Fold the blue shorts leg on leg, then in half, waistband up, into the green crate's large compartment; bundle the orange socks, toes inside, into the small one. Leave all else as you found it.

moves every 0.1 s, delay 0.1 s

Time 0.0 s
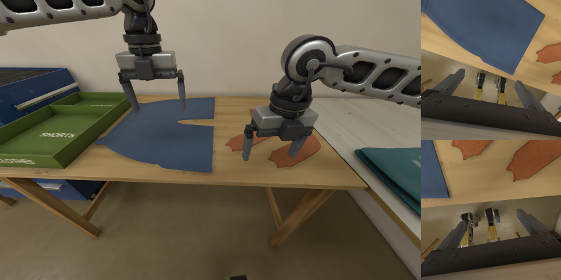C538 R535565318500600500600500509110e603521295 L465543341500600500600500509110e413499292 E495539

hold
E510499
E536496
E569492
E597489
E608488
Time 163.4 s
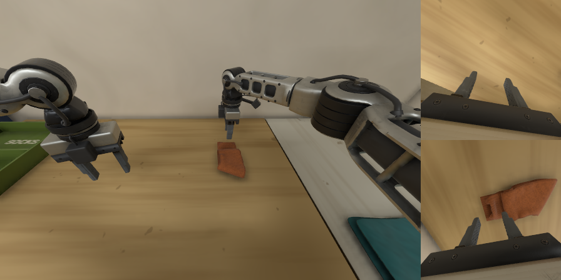C539 R517589370500600500501500400048e558529310 L437572309500600500595500531060e376519269 E500540

R500500500
hold
R501499500 L501500501
R507496498500498500500 L507500502500497500500
R513492496500497500500 L515500504500493500500e509491513
R518488494500495500500 L521500505500491500500
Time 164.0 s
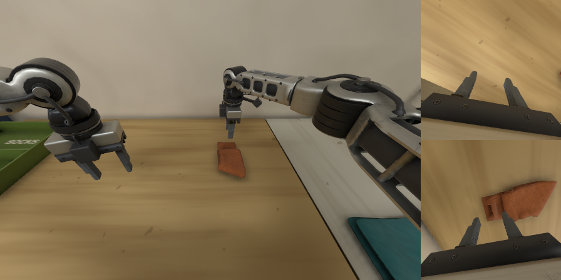C539 R519587370500600500503500400048e558529310 L439572310501600500594500534060e377518270 E500540

R520487492500494500500e524488497 L524500506500490500500
R522486491500494500500 L526501507500488500500
R525485489499493500500 L529501509501487500503
R527484487499492500500 L532501509501486500500
R528483486500491500500 L533502510500485500500
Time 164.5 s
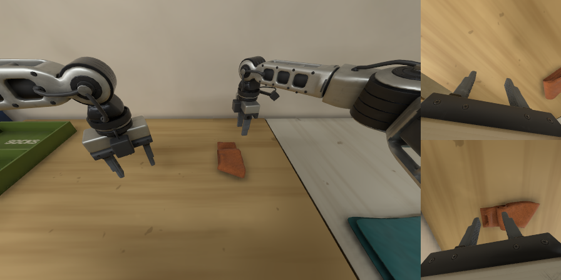C539 R531580365500600500515500401048e572523308 L453573313500600500585500553063e386513282 E500540

R529484484500491500500 L535503510500484500500
R530485482499491500500 L536503511500483500500e532491524
R531486480499491500500 L537503511500483499500e534491522
R531487478500490500500 L538503511500483499503
R530488477500488500500 L538504512500482500500
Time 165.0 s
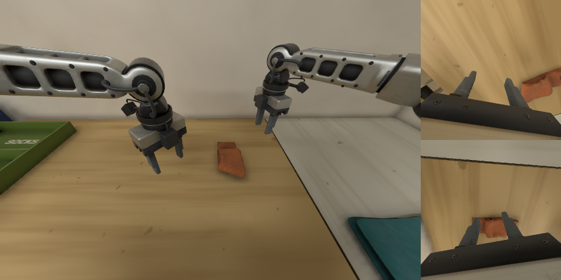C539 R545572357500600500530500405048e589519300 L470574318500600500567500574063e403509295 E500540

R529490476499485500500 L538505512501482500500
R528492475499484500500 L538506512502483499500
R528492473499483500500 L537507512503484499500
R527493472499483500500 L535510513503485499500
R525493471500484500500 L533512513504485499500
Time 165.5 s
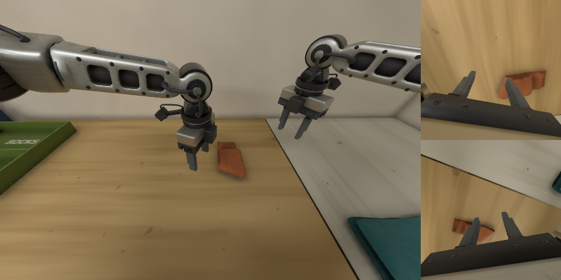C539 R562567342500600500558500418048e606518287 L492577325500600502537498593066e422509305 E500540

R524494471500485500500 L531514512504486499500
R523495472499485500500 L530516511504487499500e531504505
R520497473499486500500 L527517511504489499500
R518497474500487499500e515502474 L525516511504490499500
R516497476500488499500 L522515509503490499500
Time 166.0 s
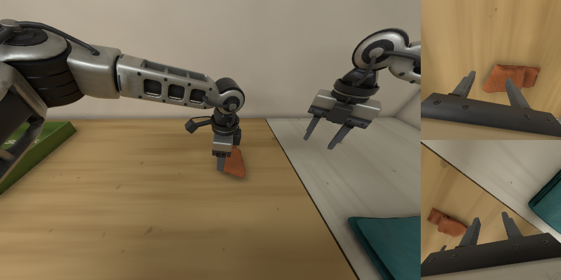C539 R573564328500600500576500435048e617521272 L507585331500600508516492598066e440512308 E500540

R514499478499490500500 L520514508503491499500
R513500480499491500500 L517513507503492499500
R510500484499493500500 L514511506502494499500
R506499490500496500500 L508506504501496499500
L503502502
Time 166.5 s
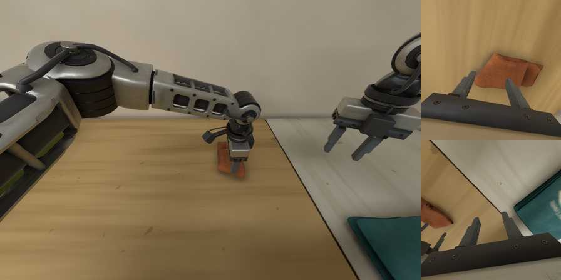C539 R580563316500600500587500451048e623523261 L518592335500599513499487599066e451517309 E500540

R500500500
hold
L500502500
L498517500
L497531500
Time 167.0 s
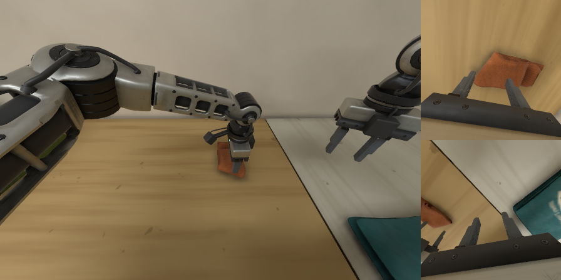C539 R581563316500600500587500452048e624523260 L518593336500599513498487599066e452517309 E500540

L498524500
hold
L500500500
hold
hold
L500503500
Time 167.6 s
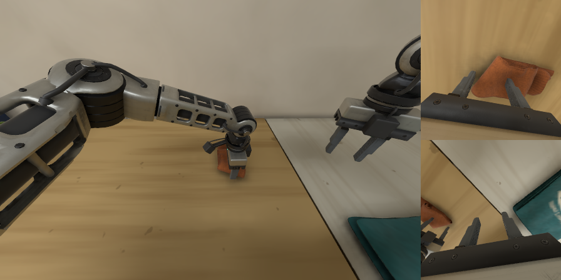C539 R581563316500600500587500452048e624523260 L517601336500599513498487599066e452522310 E500540

L500505501
L500506501
L500505500
L500504500
L500502500
